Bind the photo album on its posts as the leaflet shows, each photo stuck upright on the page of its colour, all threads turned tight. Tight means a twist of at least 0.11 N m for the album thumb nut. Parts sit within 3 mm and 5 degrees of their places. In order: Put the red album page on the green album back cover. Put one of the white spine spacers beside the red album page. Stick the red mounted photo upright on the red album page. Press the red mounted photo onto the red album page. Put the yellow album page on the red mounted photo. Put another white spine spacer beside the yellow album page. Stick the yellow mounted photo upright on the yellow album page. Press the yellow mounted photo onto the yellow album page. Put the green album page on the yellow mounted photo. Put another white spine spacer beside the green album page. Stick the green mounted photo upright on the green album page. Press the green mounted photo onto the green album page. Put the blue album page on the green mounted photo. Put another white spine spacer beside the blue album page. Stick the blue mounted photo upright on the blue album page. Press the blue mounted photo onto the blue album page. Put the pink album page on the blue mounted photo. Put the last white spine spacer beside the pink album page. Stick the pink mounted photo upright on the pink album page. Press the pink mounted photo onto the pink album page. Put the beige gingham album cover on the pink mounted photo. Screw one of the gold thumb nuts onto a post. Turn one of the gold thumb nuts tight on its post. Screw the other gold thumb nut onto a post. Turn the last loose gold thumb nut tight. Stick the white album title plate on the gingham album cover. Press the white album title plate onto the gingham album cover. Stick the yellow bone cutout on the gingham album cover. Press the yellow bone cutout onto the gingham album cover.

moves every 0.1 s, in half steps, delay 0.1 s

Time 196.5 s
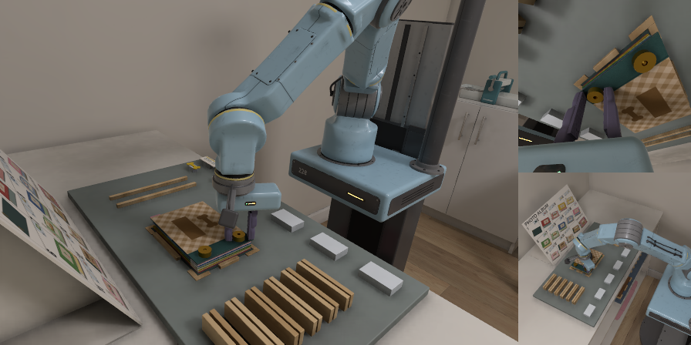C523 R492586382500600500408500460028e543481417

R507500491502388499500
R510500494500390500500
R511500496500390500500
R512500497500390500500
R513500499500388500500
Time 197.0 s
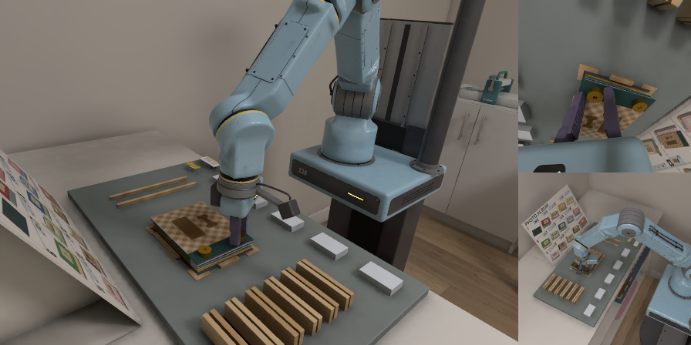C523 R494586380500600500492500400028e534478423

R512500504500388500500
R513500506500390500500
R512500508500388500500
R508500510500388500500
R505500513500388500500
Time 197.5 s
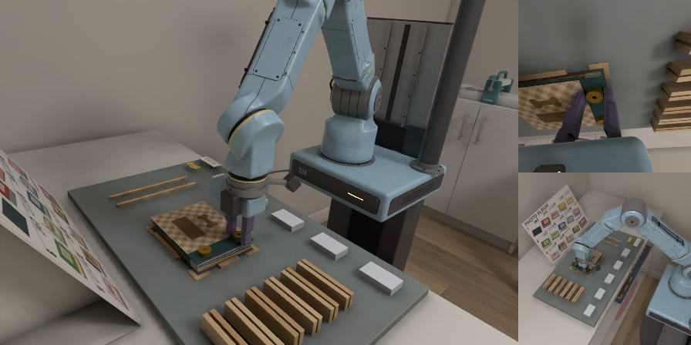C523 R497586381500600500584500446028e525475431

R503500512500390500500
R501500513500388500500
R499500513500388500500
R496500512500388500500
R493500509500388500500
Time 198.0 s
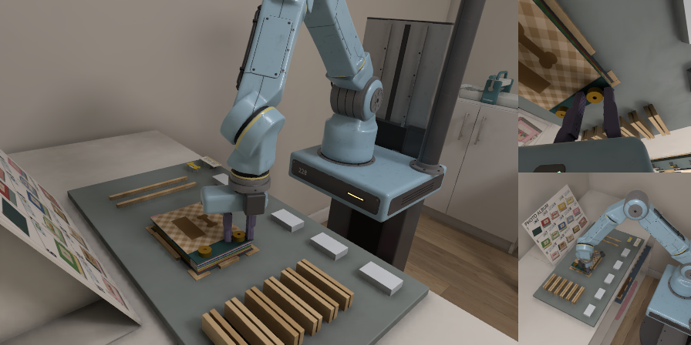C523 R498586384500600499588500547028e515475439

R490500508500388500500
R488500507500390500500
R487500505500390500500
R488500503500392500500
R489502500500394500500
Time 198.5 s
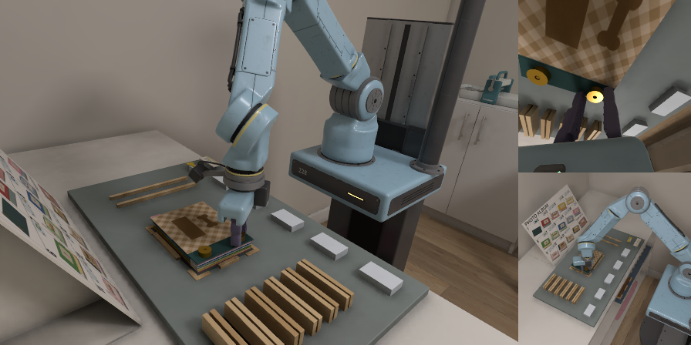C523 R495586386500600499501501600028e505479446

R488502496500398500500
R489500494500404500500e459528521
R493500494500414500500e462528519
R496500495500438500500
R499500496502470499500
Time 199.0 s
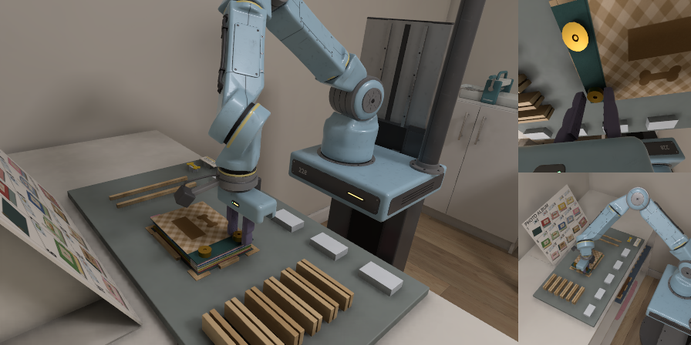C523 R492586385500600499423500564028e496485450

hold
hold
hold
R501498497
R501496497500500500489
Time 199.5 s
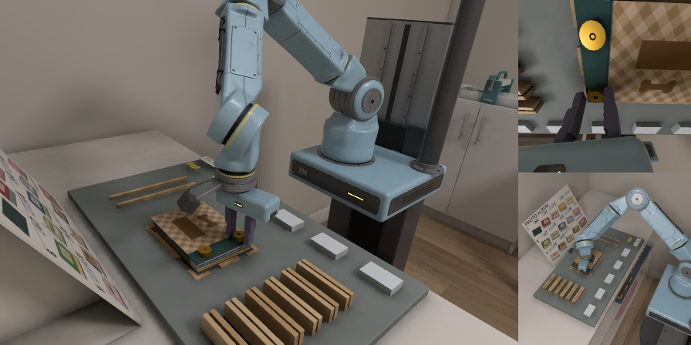C523 R492586385500600500418500558028e496485450

hold
hold
R500500500500500500492
R500500500500504500500
R503500501500532500500
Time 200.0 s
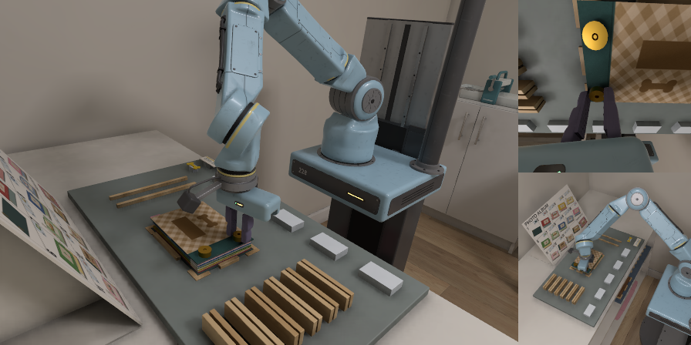C523 R492585384500600500419500559021e496485450

R504500505500566500500
R506500504498588501500e536474481
R508500503498600501500
R510500503500606500500
R509500501500606500500
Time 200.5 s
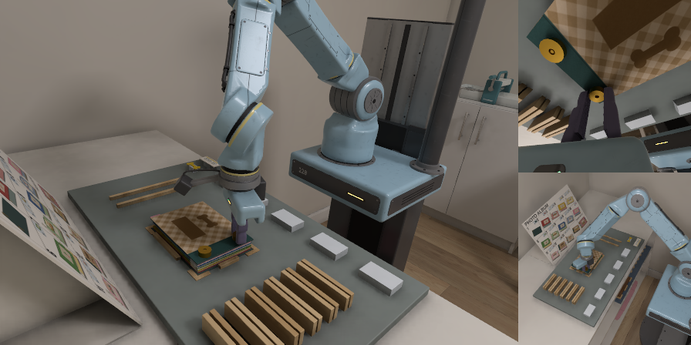C523 R494586385500600499489501599021e504479446

R510500498500608500500
R509500496500610500500
R509500494500612500500
R508500493500612500500
R505500491500612500500
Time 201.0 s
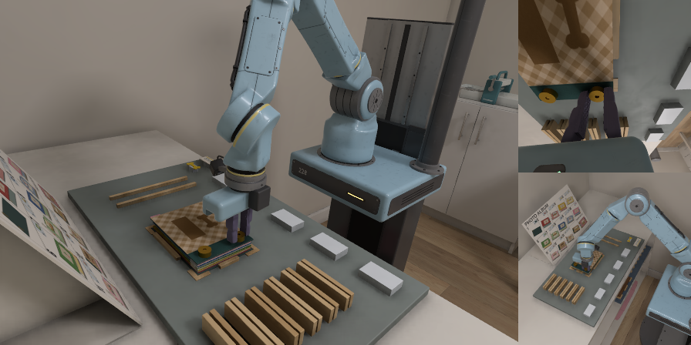C523 R497586384500600499581500559021e514476439

R504500490502610499500
R502500488502612499500
R500500489500612500500
R498500490500612500500
R496500491500612500500
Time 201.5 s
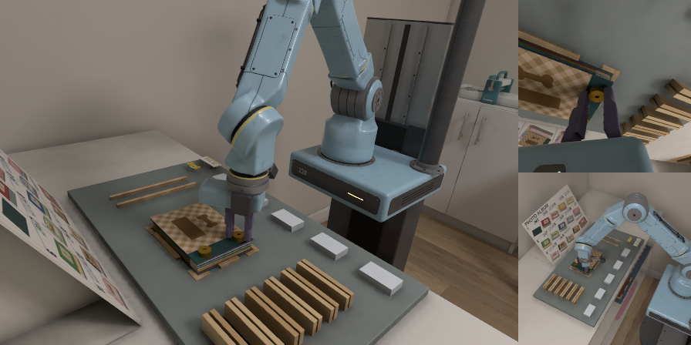C523 R497586382500600500591500458021e524475432

R493500492500612500500
R491500493500610500500
R490500496502612499500
R490500497502612499500
R489500500500612500500
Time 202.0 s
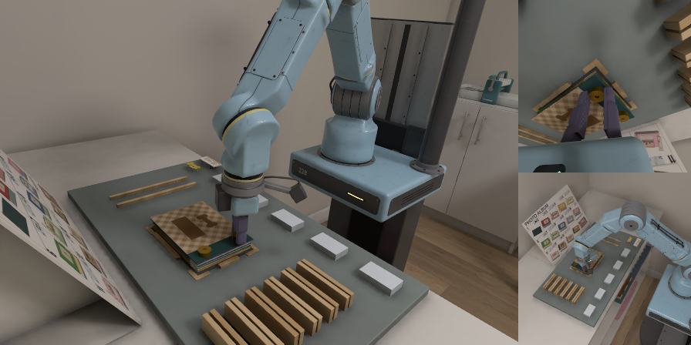C523 R495586380500600500506500400021e533477425

R490500502501612502500
R491500504500610500500
R491500506500612500500
R492500507500612500500
R495500509500610500504
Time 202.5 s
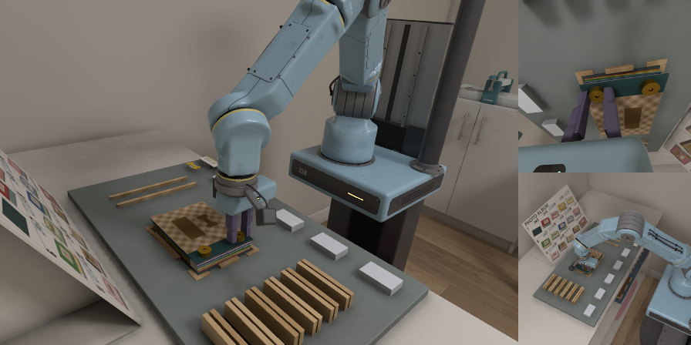C523 R492586382500600500415500447021e542481418

R497500510500610500500
R498500512500612500500
R500500511500610500500
R504500509500612500500
R506500509500612500500
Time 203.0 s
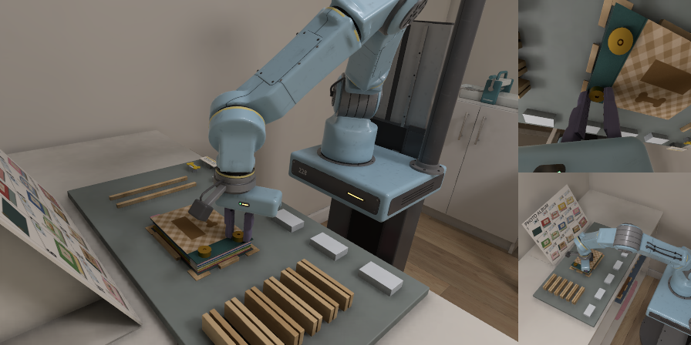C523 R492586384500600500412500548021e552486411

R507500508500612500500
R507500506500598500500
R508500503500584500510
R505500502500552500507
R503500501501520502500
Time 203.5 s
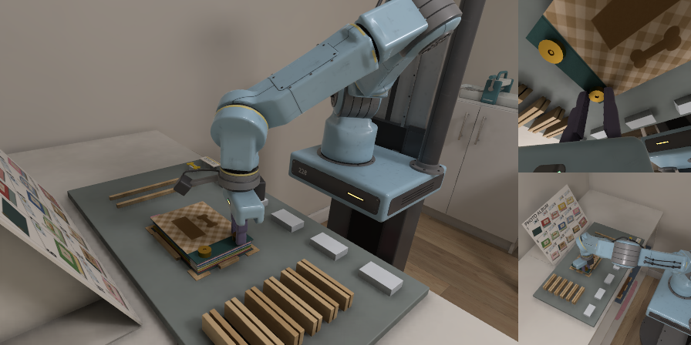C523 R494586386501600500477500597028e561493405

hold
R500502500500498500500
R496502501500472500500
R492500501500440500500
R489498500500414500500
